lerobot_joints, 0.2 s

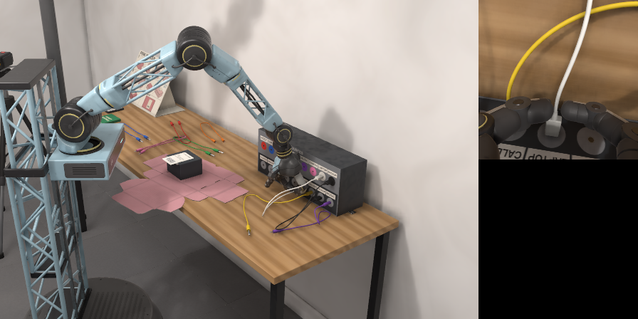R joints 7 53 17 93 -23 22 -108, 851 85 36, 26 10 -96, -63 77 -9, 7, tips 0 -18 158, 30 124 157, 0 13 160, -30 124 157. Torso joints 538. Base. Camera 611 -1929 1112, 1 91 -42, 100 -1 0
{"j1.pos": 7.3, "j2.pos": 53.3, "j3.pos": 17.1, "j4.pos": 92.5, "j5.pos": -23.3, "j6.pos": 21.7, "j7.pos": -107.7, "grip.pos": 5, "thumb_x.pos": 0.0, "thumb_y.pos": -17.5, "thumb_z.pos": 158.4, "index_x.pos": 30.3, "index_y.pos": 124.5, "index_z.pos": 157.2, "middle_x.pos": 0.0, "middle_y.pos": 13.1, "middle_z.pos": 160.3, "ring_x.pos": -30.3, "ring_y.pos": 124.5, "ring_z.pos": 157.0, "t1.pos": 537.9, "forward.pos": 0.0, "left.pos": 0.0, "turn_left.pos": 0.0}

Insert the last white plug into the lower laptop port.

{"j1.pos": 7.3, "j2.pos": 53.3, "j3.pos": 17.1, "j4.pos": 92.5, "j5.pos": -23.3, "j6.pos": 21.7, "j7.pos": -107.7, "grip.pos": 3, "thumb_x.pos": 0.0, "thumb_y.pos": -19.8, "thumb_z.pos": 158.4, "index_x.pos": 30.3, "index_y.pos": 124.6, "index_z.pos": 157.2, "middle_x.pos": 0.0, "middle_y.pos": 8.1, "middle_z.pos": 160.3, "ring_x.pos": -30.3, "ring_y.pos": 124.6, "ring_z.pos": 156.9, "t1.pos": 537.9, "forward.pos": 0.1, "left.pos": 0.0, "turn_left.pos": 0.0}
